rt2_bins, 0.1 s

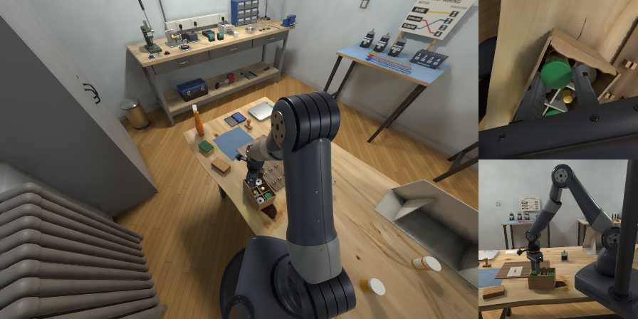R 416 224 108, 0 0 -100, 100 -2 0, 36. Base. Camera 13 176 810, 58 17 -79, 28 -96 0

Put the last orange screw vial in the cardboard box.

0 128 128 124 128 128 128 254 128 128 128
